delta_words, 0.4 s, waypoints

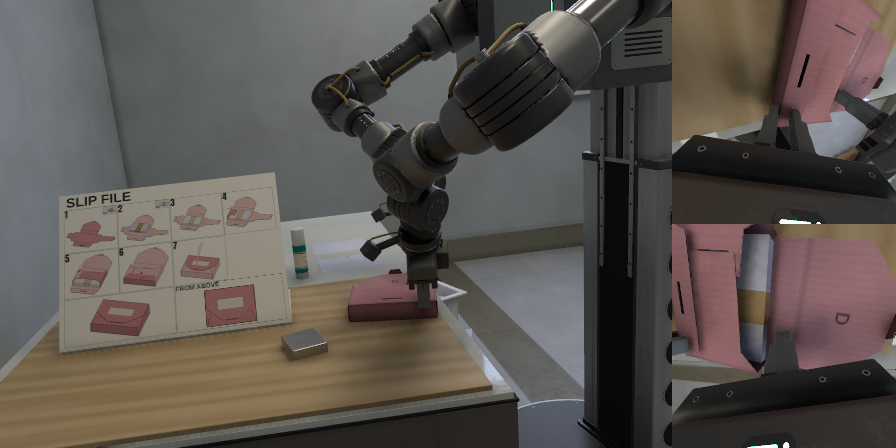R 114 407 1127, -21 95 -22, -23 17 96, 0. L 118 379 985, 5 90 43, 10 -43 90, 17. Base. Camera 432, -2 23 97, 99 10 0

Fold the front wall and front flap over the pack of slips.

R up 5 tipaway 0 L down 3 tipaway 0 close 1 B500500500
